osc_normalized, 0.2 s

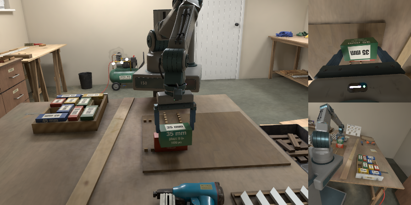R 661 163 120, -1 0 -100, 32 -95 0, 104. Base. Camera 1427 267 485, -92 -21 -34, -21 98 -3

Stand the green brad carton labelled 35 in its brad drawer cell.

[-0.082, -0.213, 0.131, -0.001, -0.003, -0.137, -0.70, 0.000, 0.000, 0.001]
